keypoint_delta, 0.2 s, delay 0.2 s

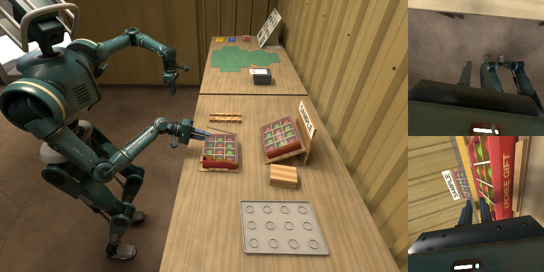R -13 656 821, 96 26 -8, -26 97 2, 17. L -192 605 1158, -1 100 -1, -25 -1 -97, 20. Base. Camera 746, -2 62 78, 100 4 0

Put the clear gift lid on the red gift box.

R498503501498508500502494499 L500500500 B500500500
